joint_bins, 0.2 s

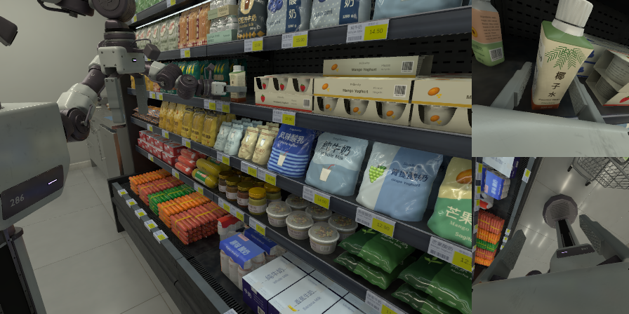R joints 161 -5 -117 89 -51 71 -167, 372 64 831, 0 0 -100, 0 -100 0, 104. L joints 6 126 -24 110 -8 -40 -46, 542 650 826, 82 56 -10, 56 -83 0, 66. Torso joints 712. Camera 715 -546 929, -16 94 -31, 99 16 -4

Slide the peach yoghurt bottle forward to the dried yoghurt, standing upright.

128 128 128 128 128 128 128 255 128 128 128 128 128 128 128 173 128
